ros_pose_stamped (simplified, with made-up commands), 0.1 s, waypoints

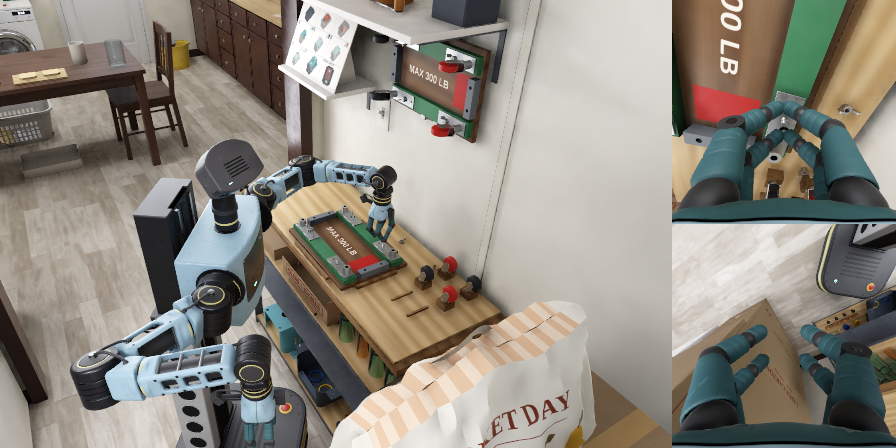R 231 -450 162, 1 0 -100, -16 99 0, 33, tips 19 -25 131, 19 25 131, -19 25 131, -19 -25 131. L 447 372 94, 1 0 -100, 63 78 0, 0, tips 19 5 131, 19 -7 131, -19 -7 131, -19 7 131. Base. Camera 445 -1081 1129, -8 82 -57, 99 11 1
right_pose: {position: {x: 0.2311, y: -0.4497, z: 0.1622}, orientation: {x: -0.079, y: 0.997, z: 0.000, w: 0.003}}
right_gripper: {position: 0.0335}
right_thumb: {thumb_x: 0.0189, thumb_y: -0.0247, thumb_z: 0.1310}
right_index: {index_x: 0.0186, index_y: 0.0250, index_z: 0.1312}
right_middle: {middle_x: -0.0186, middle_y: 0.0253, middle_z: 0.1311}
right_ring: {ring_x: -0.0186, ring_y: -0.0253, ring_z: 0.1307}
left_pose: {position: {x: 0.4472, y: 0.3718, z: 0.0941}, orientation: {x: 0.333, y: 0.943, z: 0.001, w: 0.003}}
left_gripper: {position: 0.0000}
left_thumb: {thumb_x: 0.0188, thumb_y: 0.0052, thumb_z: 0.1310}
left_index: {index_x: 0.0186, index_y: -0.0070, index_z: 0.1310}
left_middle: {middle_x: -0.0186, middle_y: -0.0071, middle_z: 0.1314}
left_ring: {ring_x: -0.0186, ring_y: 0.0067, ring_z: 0.1311}
base: {forward: 0.0000, left: 0.0000, turn_left: 0.000}

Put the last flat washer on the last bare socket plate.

right_pose: {position: {x: 0.2314, y: -0.4503, z: 0.1618}, orientation: {x: -0.079, y: 0.997, z: 0.000, w: 0.003}}
right_gripper: {position: 0.0344}
right_thumb: {thumb_x: 0.0189, thumb_y: -0.0252, thumb_z: 0.1309}
right_index: {index_x: 0.0186, index_y: 0.0255, index_z: 0.1311}
right_middle: {middle_x: -0.0186, middle_y: 0.0254, middle_z: 0.1310}
right_ring: {ring_x: -0.0186, ring_y: -0.0254, ring_z: 0.1307}
left_pose: {position: {x: 0.4458, y: 0.3722, z: 0.0919}, orientation: {x: 0.333, y: 0.943, z: -0.001, w: 0.004}}
left_gripper: {position: 0.0010}
left_thumb: {thumb_x: 0.0188, thumb_y: 0.0016, thumb_z: 0.1294}
left_index: {index_x: 0.0186, index_y: -0.0021, index_z: 0.1291}
left_middle: {middle_x: -0.0186, middle_y: -0.0012, middle_z: 0.1284}
left_ring: {ring_x: -0.0186, ring_y: 0.0016, ring_z: 0.1290}
base: {forward: -0.0001, left: -0.0002, turn_left: 0.000}
